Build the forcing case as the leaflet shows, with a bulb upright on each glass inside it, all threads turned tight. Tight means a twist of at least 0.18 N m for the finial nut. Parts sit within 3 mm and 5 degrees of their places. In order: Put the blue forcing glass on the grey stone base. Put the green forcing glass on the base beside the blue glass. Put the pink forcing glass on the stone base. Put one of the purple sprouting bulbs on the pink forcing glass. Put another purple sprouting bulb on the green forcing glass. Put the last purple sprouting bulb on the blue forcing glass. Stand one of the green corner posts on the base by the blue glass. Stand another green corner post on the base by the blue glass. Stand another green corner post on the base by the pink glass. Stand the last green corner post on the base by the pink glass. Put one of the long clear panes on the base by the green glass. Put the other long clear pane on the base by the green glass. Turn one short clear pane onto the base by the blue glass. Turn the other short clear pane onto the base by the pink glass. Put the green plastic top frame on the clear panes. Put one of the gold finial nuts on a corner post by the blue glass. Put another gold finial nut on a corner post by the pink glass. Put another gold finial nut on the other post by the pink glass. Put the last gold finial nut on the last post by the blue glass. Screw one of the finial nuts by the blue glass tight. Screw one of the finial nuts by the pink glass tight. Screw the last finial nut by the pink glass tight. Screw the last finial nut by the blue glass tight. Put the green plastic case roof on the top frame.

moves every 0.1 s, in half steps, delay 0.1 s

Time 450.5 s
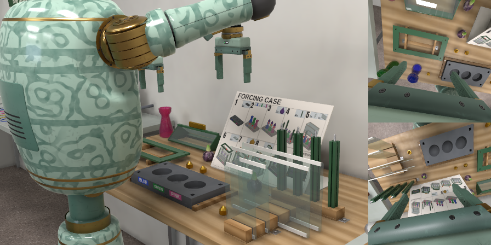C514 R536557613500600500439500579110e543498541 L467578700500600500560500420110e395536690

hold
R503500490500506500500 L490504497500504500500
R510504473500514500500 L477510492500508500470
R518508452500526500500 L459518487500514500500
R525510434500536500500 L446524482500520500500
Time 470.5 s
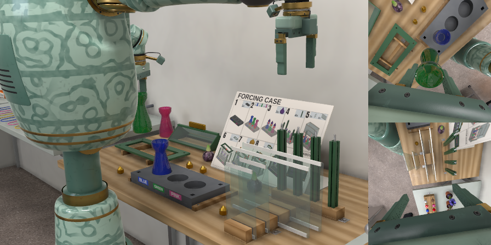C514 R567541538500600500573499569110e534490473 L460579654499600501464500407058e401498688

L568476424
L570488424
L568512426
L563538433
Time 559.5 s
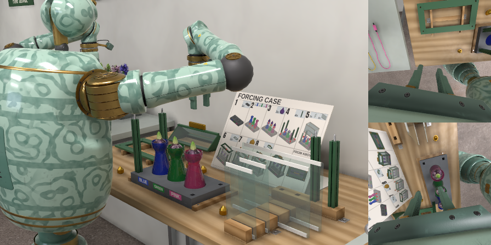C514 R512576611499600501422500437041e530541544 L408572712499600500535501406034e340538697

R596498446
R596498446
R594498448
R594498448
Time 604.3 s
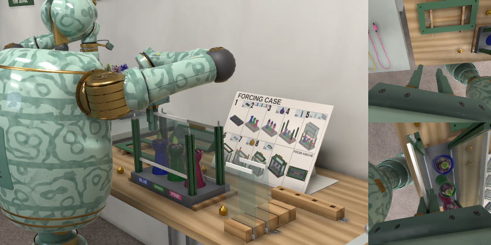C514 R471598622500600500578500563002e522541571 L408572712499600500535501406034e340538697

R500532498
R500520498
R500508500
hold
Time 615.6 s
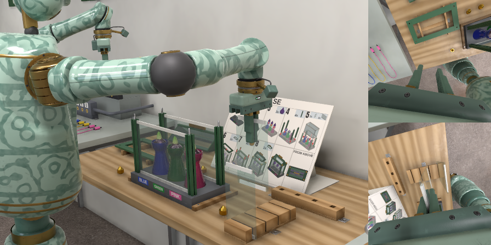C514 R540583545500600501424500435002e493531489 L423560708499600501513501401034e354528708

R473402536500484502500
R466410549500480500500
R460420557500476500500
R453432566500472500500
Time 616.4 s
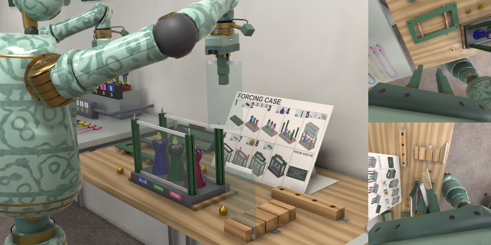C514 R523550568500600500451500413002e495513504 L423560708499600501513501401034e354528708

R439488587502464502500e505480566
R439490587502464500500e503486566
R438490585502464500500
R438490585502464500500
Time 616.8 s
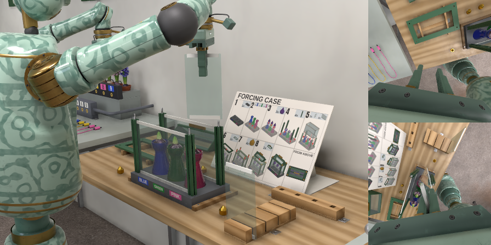C514 R510548587499600500476500403002e496509518 L423560708499600501513501401034e354528708

R439490587502464500500
R439490587500464500500
R439490587500464500500
R441490587502464500500
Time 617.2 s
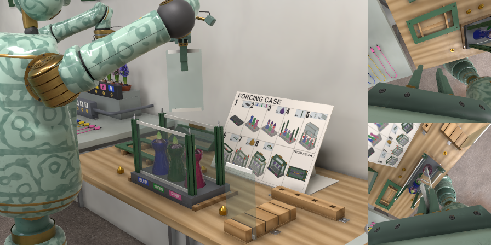C514 R497546606499600500503500400002e495506535 L423560708499600501513501401034e354528708

R440490585502464500500
R439492587502464500500
R439494587502464500500
R439498587502464500500
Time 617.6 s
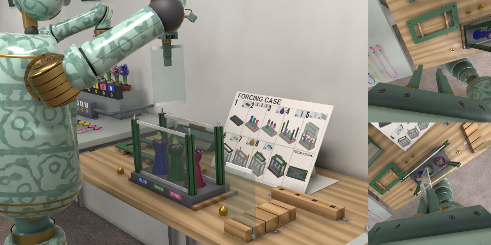C514 R484544625499600500530500405002e488503554 L423560708499600501513501401034e354528708

R440506585502464500500
R444518581502466500500
R450530572502470500500
R464542551502480500500
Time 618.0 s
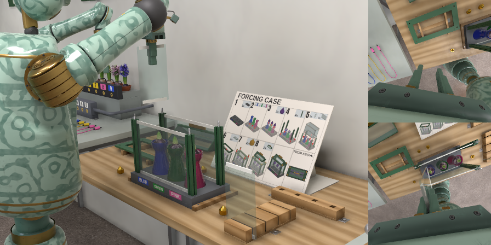C514 R471546643499600500554500416002e476504572 L423560708499600501513501401034e354528708

R480550530500488500500
R493544513500494500500
R498532504
R500516500
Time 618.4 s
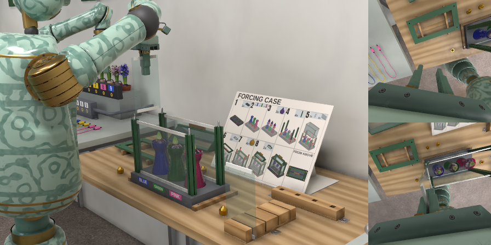C514 R465555651499600499563500422002e472510580 L423560708499600500513501401034e354528708

hold
hold
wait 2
R500500498502500500500
R500504498
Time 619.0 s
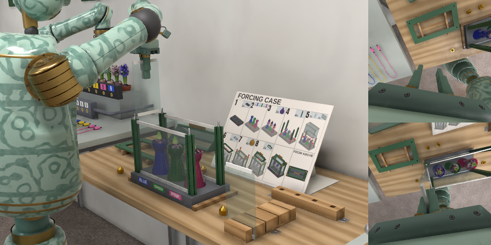C514 R465558651499600500563500422002e473511580 L423560708499600500513501401034e354528708

R500508498
R500510500
R500510500
R498508498
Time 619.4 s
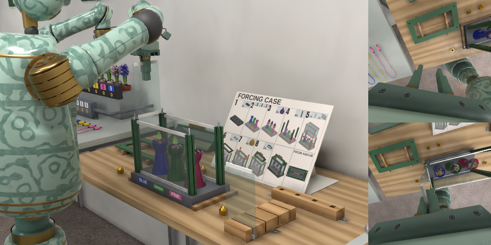C514 R466559651499600500563501422002e474512579 L423560708499600500513501401034e354528708

hold
hold
hold
R500522500
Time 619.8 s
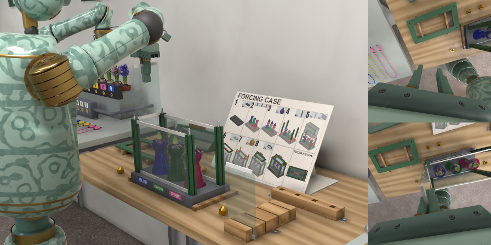C514 R466561651499600500563501422002e474513579 L423560708499600500513501401034e354528708

R500550500
R500578498
R500594498500500498500e520562500
R500602498
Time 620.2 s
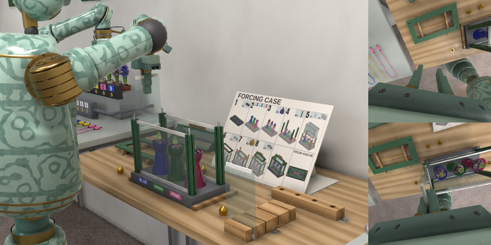C514 R466573651500600500563500422002e477518579 L423560708499600500513501401034e354528708

R498604500
R498602500
R500592498
R500572498
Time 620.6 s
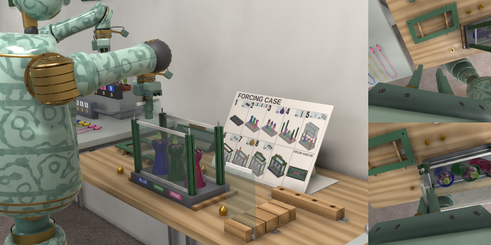C514 R466595651500600500563500422002e479533580 L423560708499600500513501401034e354528708

R500550498
R498532498
R498522500
hold
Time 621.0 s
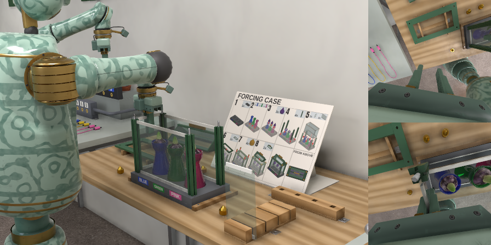C514 R466606651500600500563500422002e479540581 L423560708499600500513501401034e354528708

R500502498
hold
hold
R500498500500500500518
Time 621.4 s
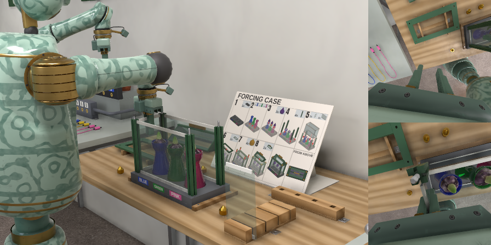C514 R466607651500600500563500422002e479541581 L423560708499600500513501401034e354528708

hold
hold
hold
R498496498
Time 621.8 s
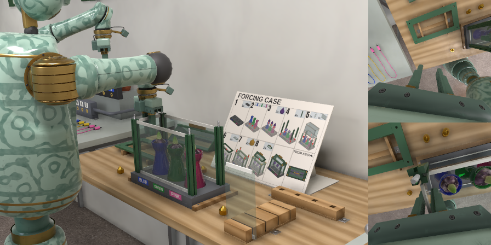C514 R466607651500600500563500422020e479541581 L423560708499600500513501401034e354528708

R498474498
R500446500
R502422500
R502414496
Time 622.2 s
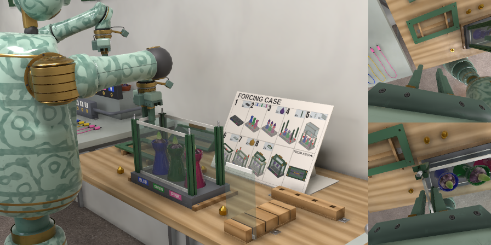C514 R466599651500600500563500422020e479538581 L423560708499600500513501401034e354528708

R509424481500506500500
R519442462500514500506
R533460439500524502500
R546470420498532502500
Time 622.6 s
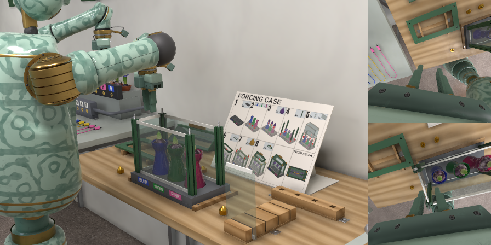C514 R469584646500600501557500418026e482528576 L423560708500600500513500401034e354528708

R553480408498536500500e555492413
R553488404498536500500e553502406
R554494401498538500500
R554498401498538500500
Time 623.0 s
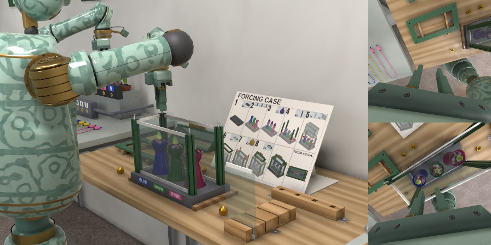C514 R480580627500600501534501406026e494525558 L423560708500600500513500401034e354528708

R554500401500538502500
R554500399500540502500
R554500401498540500500
R556502401498538500500
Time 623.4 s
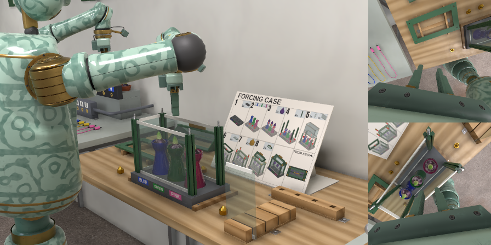C514 R492580605500600501506501400026e501526536 L423560708500600500513500401034e354528708

R556502401498538500500
R554502399498538500500
R554500399498538500500
R554500401498538500500
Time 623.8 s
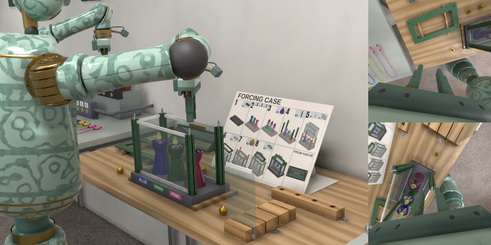C514 R504580584500600501477501403026e501528514 L423560708499600500513500401034e354528708

R555500403498540500500
R556502401498540500500
R556504401498538500500
R554508401498538500500
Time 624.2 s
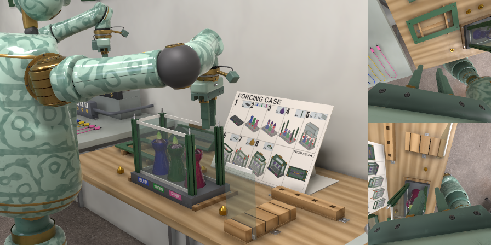C514 R516581563500600501450501413026e496529495 L423560708499600500513500401034e354528708

R553518406500538500500
R553528408500536500500
R546538420498530500500
R533548437498524500500
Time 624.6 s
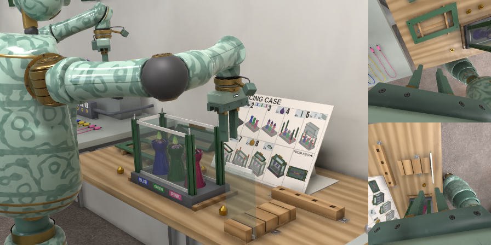C514 R527585543499600501429500430026e490533482 L423560708500600500513500401034e354528708

R521548462498514498500
R509542481500506498500
R502524496
R500506500500502500500
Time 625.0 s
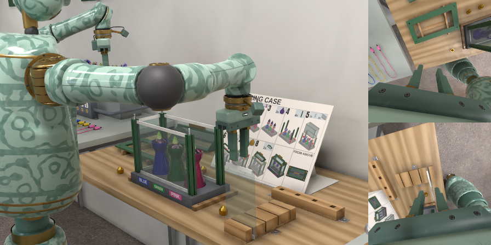C514 R531595536500600501423500437026e487537478 L423560708499600500513501401034e354528708

hold
hold
hold
R500514496500498500500
R502530494
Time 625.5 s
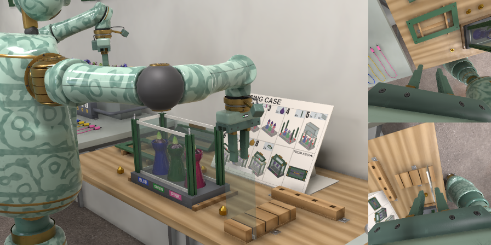C514 R531595536500600500422500437026e487537478 L423560708499600500513501401034e354528708

R502544494
R500552498500500498500
R500558500
R500558500
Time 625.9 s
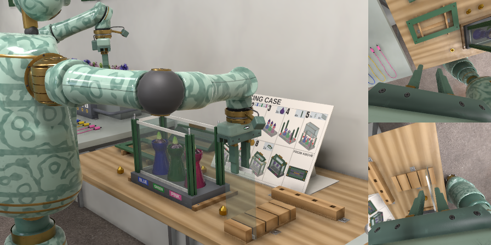C514 R531604535500600500423500437026e487540478 L423560708499600500513501401034e354528708

R498544500
R498530500
R500514500
hold
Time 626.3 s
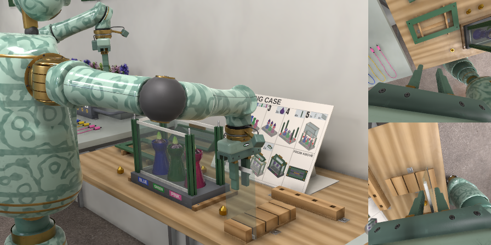C514 R531614535500600500423500437026e488543479 L423560708499600500513501401034e354528708

hold
R498498498500500500474
hold
hold
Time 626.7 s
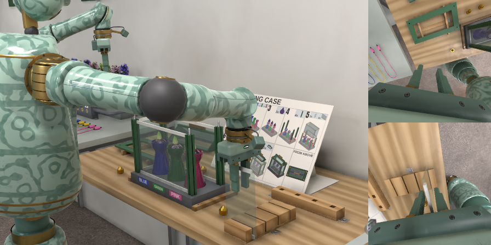C514 R531614535500600500423500437008e488544479 L423560708499600500513501401034e354528708

hold
R500496500
R500478500e502484502
R500458500
R500450500
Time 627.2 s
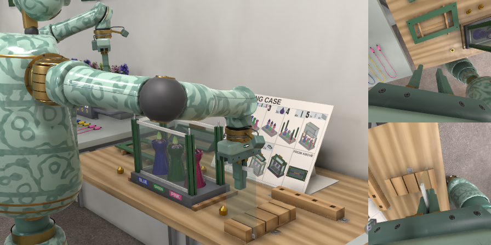C514 R532613535500600500423500437002e488542479 L423560708499600500513501401034e354528708

R498458500
R500476500
hold
R500498500
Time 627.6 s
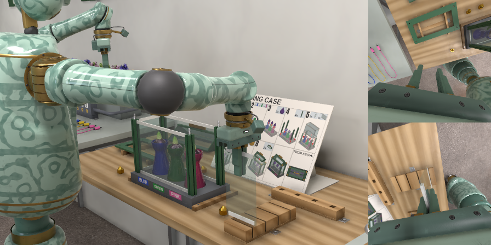C514 R531604535500600500423500437002e487539479 L423560708499600500513501401034e354528708

hold
R498496500
R497488508500494500500
R493476519500486500500
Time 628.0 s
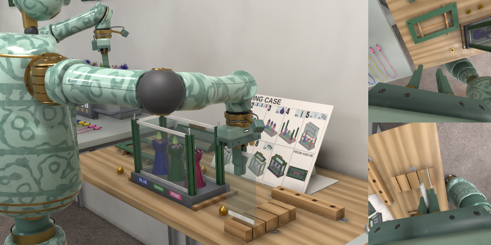C514 R531604536500600500423500436002e487539479 L423560708499600500513501401034e354528708

R488462531500476500500
R485452539500470500500
R484444545500466500500
R484442547500464500500
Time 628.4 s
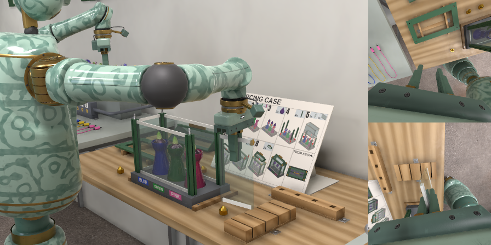C514 R529596543500600500436500423002e489537481 L423560708499600501513501401034e354528708

R484440547500464500500
R484442547500464500500
R484440547500464500500
R482440548500464502500
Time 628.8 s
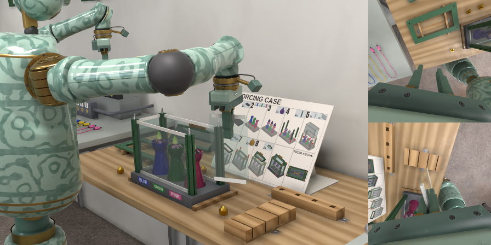C514 R525583553500600500459500409002e492531487 L423560708499600501513501401034e354528708

R484442547500464502500
R484442547500464500500
R484442547500464500500
R484442547500464500500
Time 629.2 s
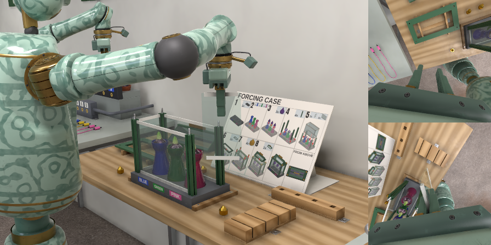C514 R522570563500600500486500401002e495524495 L423560708499600501513501401034e354528708

R484444547500464500500
R484444547500464500500
R484448547500464500500
R482450550502464500500
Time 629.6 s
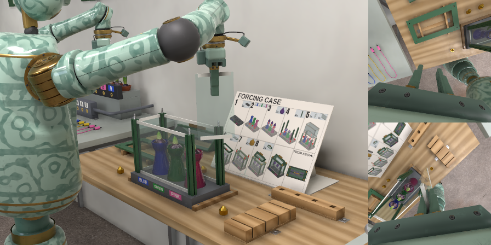C514 R518558574500600500513500401002e497517505 L423560708499600501513501401034e354528708

R484454549502464500500
R484458547500464500500
R484464547500464498500
R482474548500464500500
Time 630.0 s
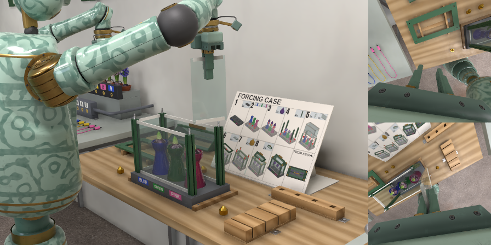C514 R515549584500600500539500408002e496510515 L423560708499600501513501401034e354528708

R483490543502466500500
R487508539502470500500
R490532529500478500500
R493546517500488500500
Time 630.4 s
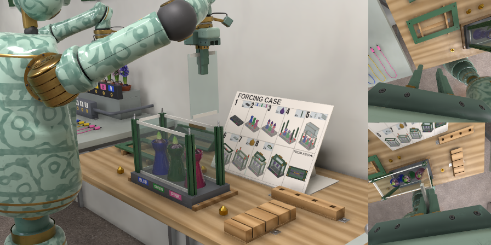C514 R512548594500600500560500420002e496507523 L423560708499600501513501401034e354528708

R496544506
R498532500
R498516498500500500500
hold
